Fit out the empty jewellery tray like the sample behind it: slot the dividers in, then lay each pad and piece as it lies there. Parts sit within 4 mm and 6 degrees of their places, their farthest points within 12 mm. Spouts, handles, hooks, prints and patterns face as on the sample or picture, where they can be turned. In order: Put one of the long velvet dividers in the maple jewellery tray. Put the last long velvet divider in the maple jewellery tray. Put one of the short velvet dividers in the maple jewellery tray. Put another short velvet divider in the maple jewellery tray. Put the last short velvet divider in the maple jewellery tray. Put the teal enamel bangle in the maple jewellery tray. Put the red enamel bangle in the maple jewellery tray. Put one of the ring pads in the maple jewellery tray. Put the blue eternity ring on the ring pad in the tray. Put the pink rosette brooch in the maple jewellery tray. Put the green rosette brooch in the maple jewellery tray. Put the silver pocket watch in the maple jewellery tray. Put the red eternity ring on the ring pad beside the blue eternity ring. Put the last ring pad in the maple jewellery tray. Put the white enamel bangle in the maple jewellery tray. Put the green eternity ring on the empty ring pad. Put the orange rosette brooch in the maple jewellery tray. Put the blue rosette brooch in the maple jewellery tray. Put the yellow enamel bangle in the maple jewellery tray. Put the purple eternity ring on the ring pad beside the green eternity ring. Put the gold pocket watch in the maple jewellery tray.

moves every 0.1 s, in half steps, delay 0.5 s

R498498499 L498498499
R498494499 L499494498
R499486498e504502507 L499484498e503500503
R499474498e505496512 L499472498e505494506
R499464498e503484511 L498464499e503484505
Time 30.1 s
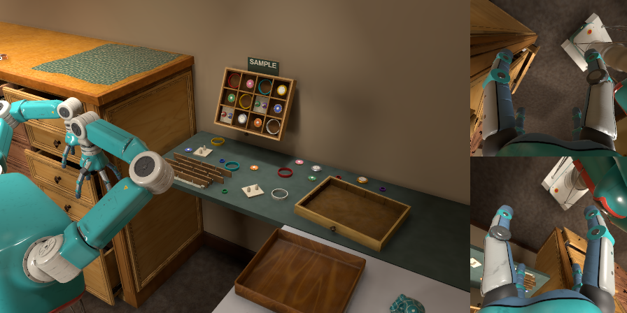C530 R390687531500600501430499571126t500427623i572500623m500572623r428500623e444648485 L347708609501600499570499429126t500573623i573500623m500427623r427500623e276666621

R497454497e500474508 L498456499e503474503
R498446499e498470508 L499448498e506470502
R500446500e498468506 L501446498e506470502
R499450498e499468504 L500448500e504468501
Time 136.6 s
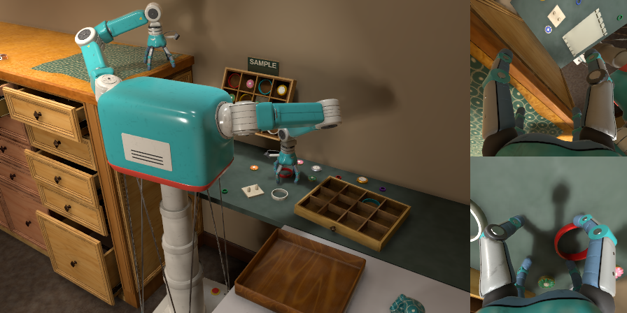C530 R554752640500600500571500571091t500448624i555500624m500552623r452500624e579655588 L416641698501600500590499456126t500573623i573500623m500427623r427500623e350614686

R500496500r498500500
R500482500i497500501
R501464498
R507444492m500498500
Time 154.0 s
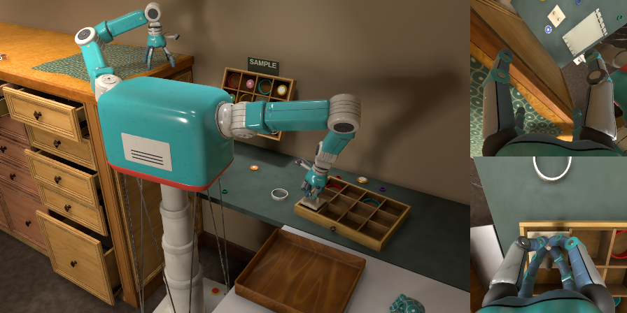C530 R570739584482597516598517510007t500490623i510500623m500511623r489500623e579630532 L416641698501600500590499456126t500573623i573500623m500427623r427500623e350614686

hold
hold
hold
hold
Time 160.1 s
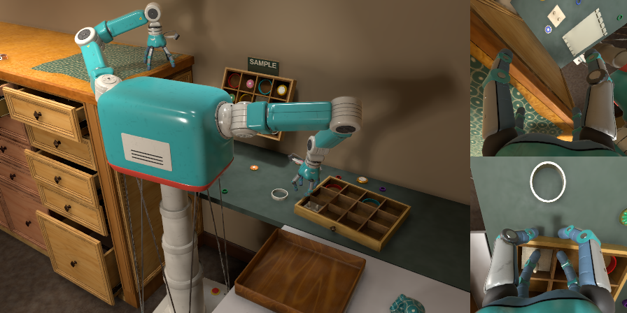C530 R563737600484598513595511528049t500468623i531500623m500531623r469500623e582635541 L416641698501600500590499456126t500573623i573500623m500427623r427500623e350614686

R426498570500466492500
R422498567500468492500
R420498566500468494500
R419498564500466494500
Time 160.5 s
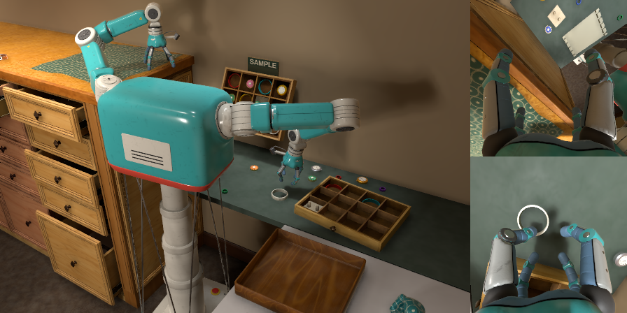C530 R549737618488599511586505551052t500467623i533500623m500533623r467500623e585643561 L416641698501600500590499456126t500573623i573500623m500427623r427500623e350614686

R418498561500466494500e453520605
R416498561500466494500e446516601
R416498561500466494500e439514595
R416496559500466494500e433512589
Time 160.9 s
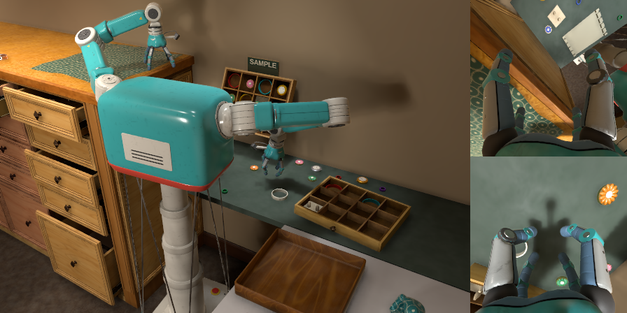C530 R532737634491599508571501571052t500467623i533500623m500533623r467500623e581651583 L416641698501600500590499456126t500573623i573500623m500427623r427500623e350614686

R416496559500466494500e426510583
R416498561499466496500e419510577
R416498561499466496500
R417498563497468495500
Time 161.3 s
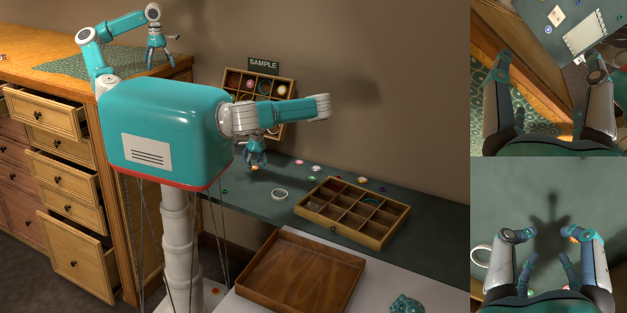C530 R514737648494600505550499587052t500467623i533500623m500533623r467500623e569654605 L416641698501600500590499456126t500573623i573500623m500427623r427500623e350614686

R419502564497468495500
R428510560499470496500
R439520551499474498500
R461528533499482498500
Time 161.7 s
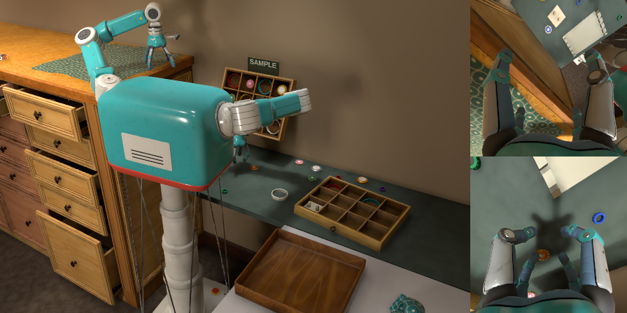C530 R496737661497600503526498597052t500467623i533500623m500533623r467500623e552656622 L416641698501600500590499456126t500573623i573500623m500427623r427500623e350614686

R483530516
R494520505502498501500
hold
R500498500
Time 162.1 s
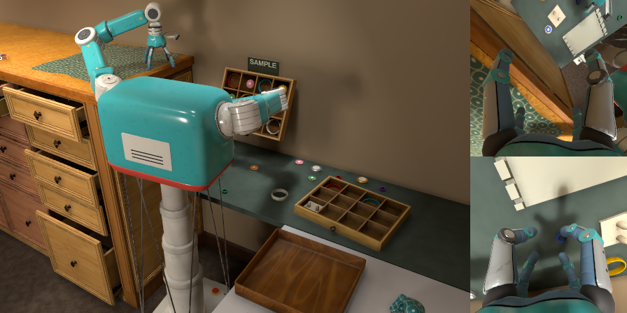C530 R480740675500600500504500600052t500467623i533500623m500533623r467500623e532661632 L416641698501600500590499456126t500573623i573500623m500427623r427500623e350614686

hold
hold
hold
hold
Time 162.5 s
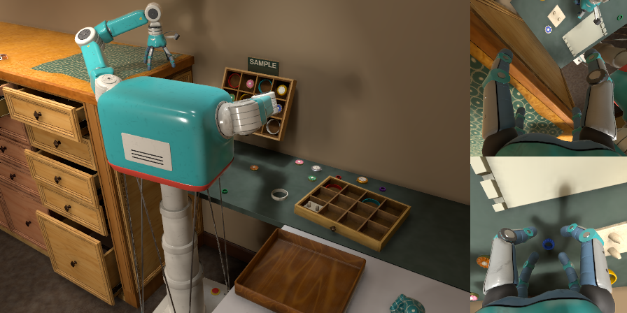C530 R478745677500600500500500600052t500467623i533500623m500533623r467500623e527664632 L417641698501600500590499456126t500573623i573500623m500427623r427500623e350614686

R502516501
R502536501e488518499
R501538498
R500528500
R500514500
hold
R501498498
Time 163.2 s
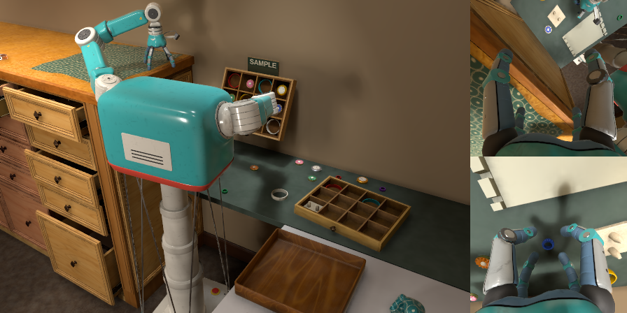C530 R478748677500600500500500600052t500467623i533500623m500533623r467500623e526666632 L416641698501600500590499456126t500573623i573500623m500427623r427500623e350614686

hold
Rt500504500i496500500m500496500r505500500
Rt500505500i495500500m500495500
Rt500505500i495500500r505500500
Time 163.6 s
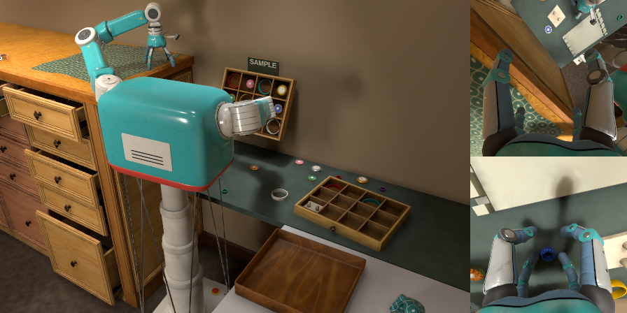C530 R478753677500600500500500600052t500467623i533500623m500533623r467500623e525669632 L416641698501600500590499456126t500573623i573500623m500427623r427500623e350614686

Rt500505500i495500500m500495500r505500500
Rt500504500i495500500m500495500r504500500
Rt500504499i495500499m500495499r506500499
Rt500504499i494500498m500494498r507500498
Rt500501500i499500500m500498500r502500500
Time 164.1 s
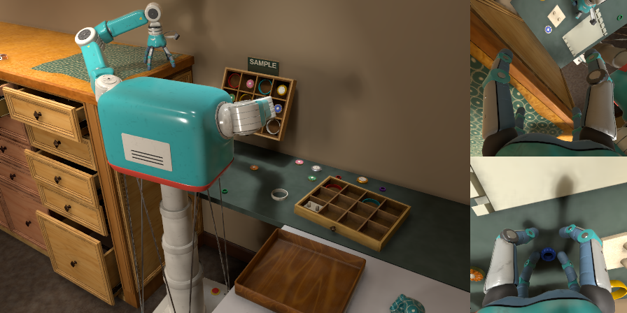C530 R478753677500600500500500600044t500472623i529500623m500529623r472500623e525669632 L416641698501600500590499456126t500573623i573500623m500427623r427500623e350614686

Rt500499501m500498500
hold
Rm500497500r502500499
Rm500496500r503500499
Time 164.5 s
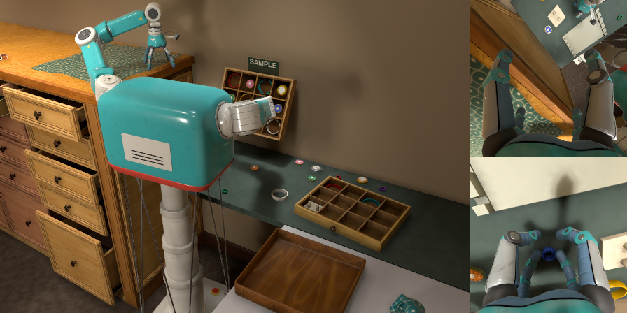C530 R478753677500600500500500600036t500477623i523500622m500526623r475500623e525669632 L416641698501600500590499456126t500573623i573500623m500427623r427500623e350614686

hold
Rm500496499
R501482498r504500499
R501462498
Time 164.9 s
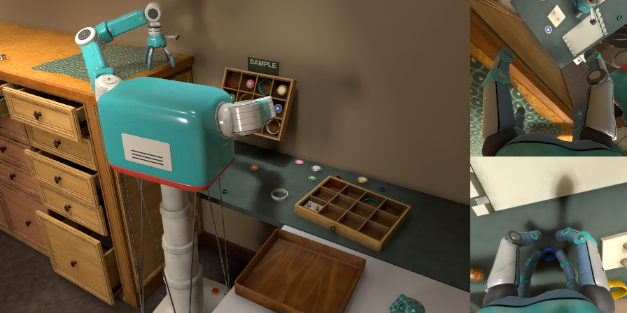C530 R478753677500600500500500600036t500476623i523500623m500526624r474500624e525669632 L416641698501600500590499456126t500573623i573500623m500427623r427500623e350614686

R509442490500504500500m500496498
R521428477500510500500
R546440457500518500500m500496498r505500498
R568462438500528500500e588464469
R581482430498534499500m500496499e591474458
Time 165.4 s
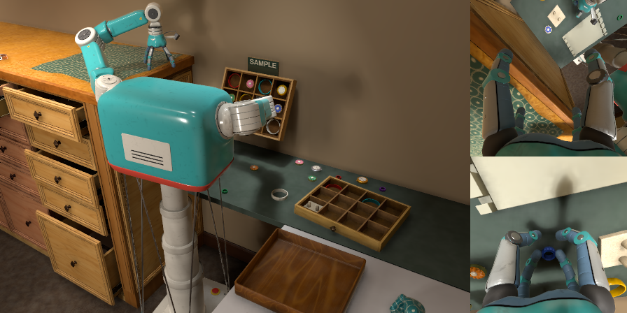C530 R478750677500600500500500600036t500476623i524500623m500525624r474500624e526667632 L416641698501600500590499456126t500573623i573500623m500427623r427500623e350614686

R583492430498534499500e585482452
R582498432500534500500
R584498433500534500500m500495499r505500499
R586498433500534500500
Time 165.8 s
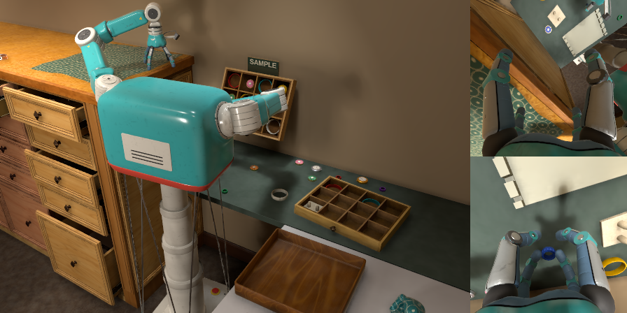C530 R488738669500600500514500599035t500476623i524500623m500525623r475500623e541658629 L416641698501600500590499456126t500573623i573500623m500427623r427500623e350614686

R585498435500534500500
R584498435498534499500r506500498
R584498435498534499500m500495498e557478419
R584498433500534500500
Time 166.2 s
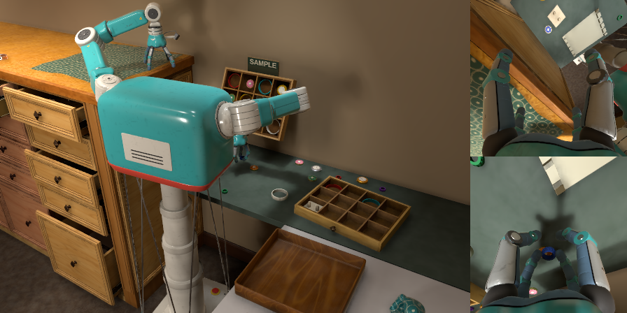C530 R504737656500600500536499593036t500476623i524500623m500525623r475500623e556655620 L416641699501600500590499456126t500573623i573500623m500427623r427500623e350614686

R584496433500534500500r506500498
R583496430500534500500m500495498
R579498429500534500500
R576498426500534500500r507500498
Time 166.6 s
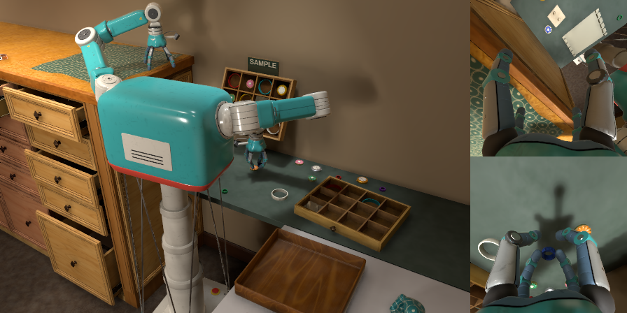C530 R523737641500600500559500581035t500476623i524500623m500525623r475500623e571653603 L416641698501600500590499456126t500573623i573500623m500427623r427500623e350614686

R574498424500534500500e515468406 Le500500500
R571498421498534499500m500494499
R568498418498534499500
R562498414500534500500
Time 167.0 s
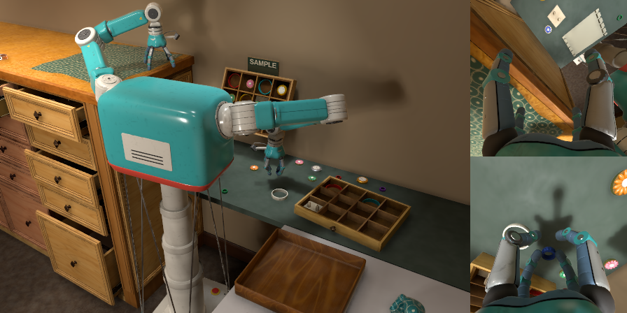C530 R543737624500600500580500560035t500476623i524500623m500525623r475500623e583647577 L417641698501600500590499456126t500573623i573500623m500427623r427500623e350614686

R559498411500534500500m500494498
R552500413500532500500
R542504419500528500500
R531508436500520500500
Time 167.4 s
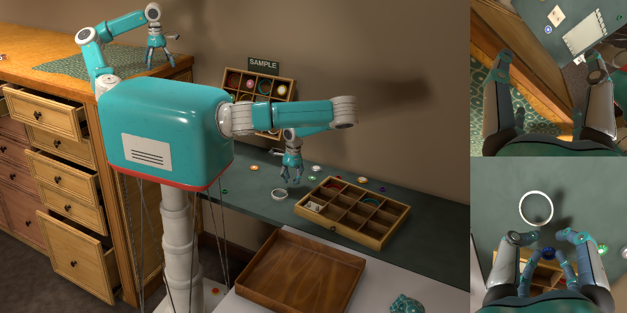C530 R559737607500600500593500538035t500476623i524500623m500525624r476500623e585640556 L416641698501600500590499456126t500573623i573500623m500427623r427500623e350614686

R519514456500514500500m500494498
R509512476500508500500
Rm500493497
hold
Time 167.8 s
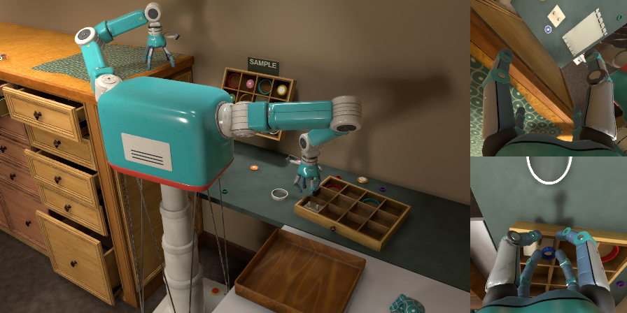C530 R570738588500600500599500515035t500476623i524500623m500525624r476500623e581633539 L416641698501600500590499456126t500573623i573500623m500427623r427500623e350614686

hold
Rr507500497
Rm500494498
hold
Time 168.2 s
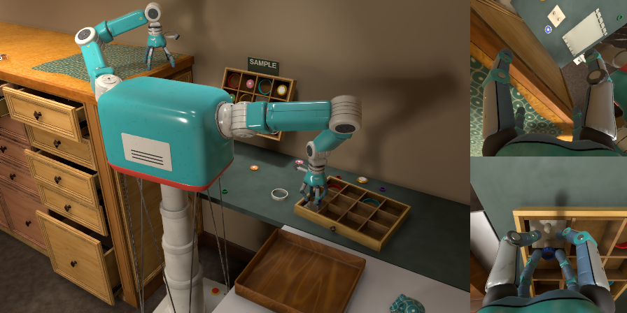C530 R573740582500600500600500508035t500476623i524500623m500524623r475500623e580632535 L417641698501600500590499456126t500573623i573500623m500427623r427500623e350614686

Rr508500497
hold
Rr508500498
hold
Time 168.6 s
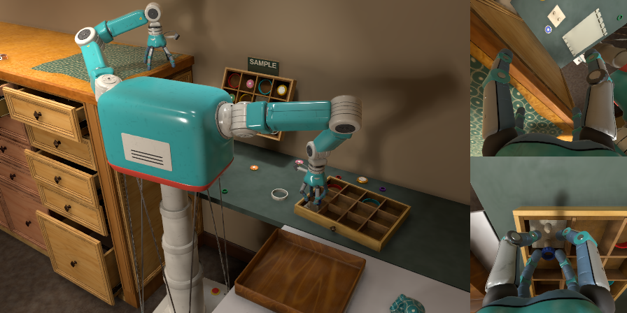C530 R573740582500600500600500508035t500476623i524500623m500524623r475500623e580632535 L416641698501600500590499456126t500573623i573500623m500427623r427500623e350614686

R501502498
R501506496
R502508494
R503510497
R502510499r508500497
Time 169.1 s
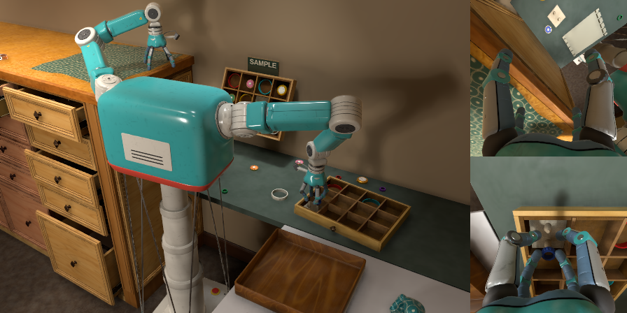C530 R573740582500600500600500508035t500476623i524500623m500524623r475500623e580632536 L416641698501600500590499456126t500573623i573500623m500427623r427500623e350614686

R500508500
R498508499
R499510498r508500497
R499510498
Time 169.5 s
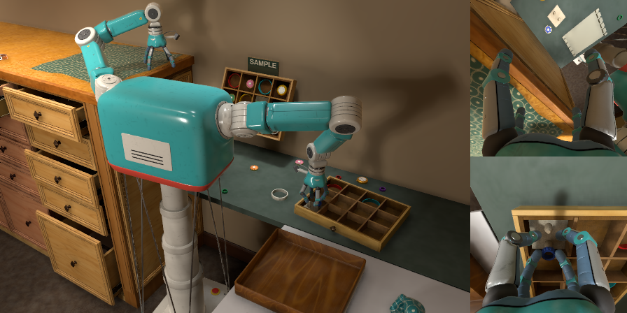C530 R574742581500600500600500508035t500476623i524500623m500524623r475500623e581633536 L416641698501600500590499456126t500573623i573500623m500427623r427500623e350614686

R500508500
R500508500
R500510500
R499510498
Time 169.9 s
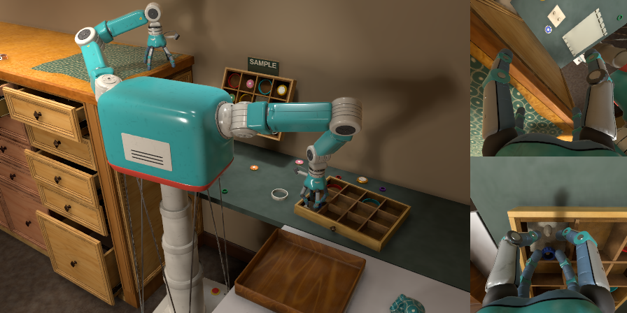C530 R574745581500600500600500508035t500476623i524500623m500524623r476500623e581635537 L416641698501600500590499456126t500573623i573500623m500427623r427500623e350614686

R499508498m500494499
R501508498
R500504500
R498498499
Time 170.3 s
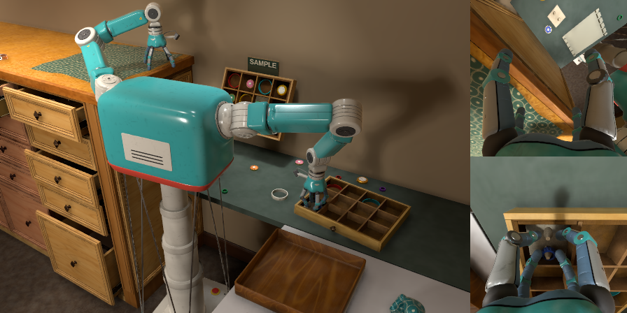C530 R574747582500600500600500508035t500476623i524500623m500524623r476500623e582636539 L416641698501600500590499456126t500573623i573500623m500427623r427500623e350614686

hold
R500498500
hold
hold
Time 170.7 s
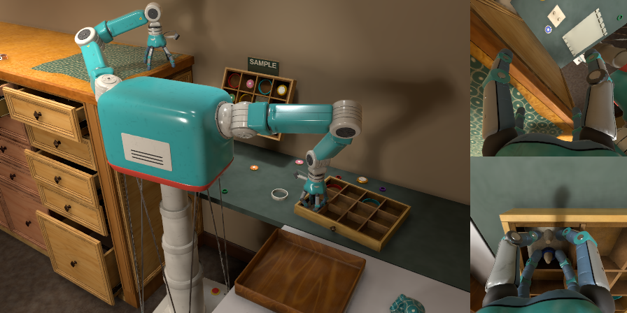C530 R574749581500600500600500508035t500476623i524500623m500524623r476500623e582637539 L416641698501600500590499456126t500573623i573500623m500427623r427500623e350614686

Rm500493498
Rt500495500i505500500m500498498r503500498
Ri506500500m500500498r501500498
R501498498t500495500m500501498r500500499
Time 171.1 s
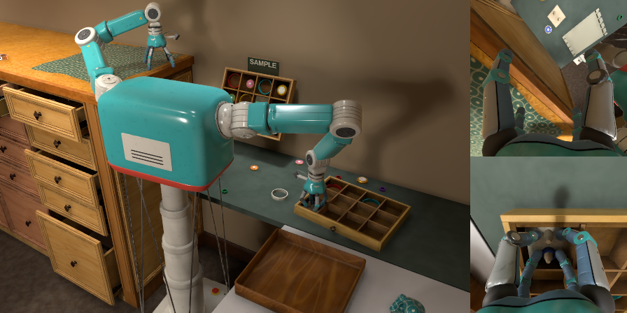C530 R574749581500600500600500508035t500476623i524500623m500525624r476500623e582637539 L416641698501600500590499456126t500573623i573500623m500427623r427500623e350614686

Rr499500499
Rm500501500r499500500
Rm500501500r498500500
Ri502500500m500502500
Rr498500500
Ri502500501r498500501
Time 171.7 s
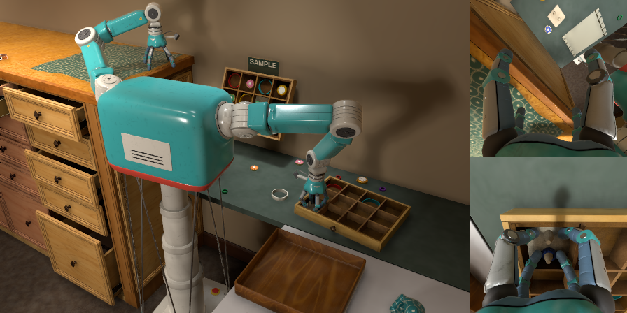C530 R574749581500600500600500508043t500470624i528500623m500527622r474500622e582637539 L416641698501600500590499456126t500573623i573500623m500427623r427500623e350614686

Ri502500501m500501501r498500501
R498496499m500501501
hold
hold
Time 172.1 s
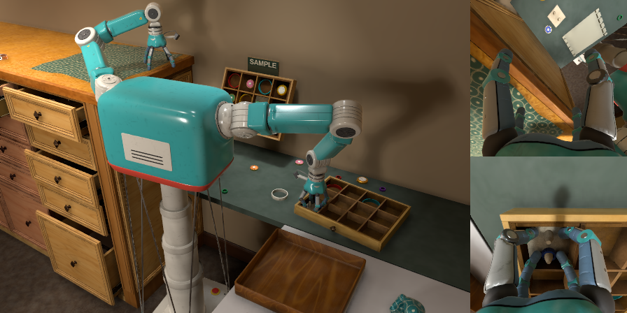C530 R574749581500600500600500508045t500470624i529500623m500528622r473500622e582637539 L416641698501600500590499456126t500573623i573500623m500427623r427500623e350614686

R500494500
R500478500
R498464499
R498474499i500500499
R500490500
Ri499500500
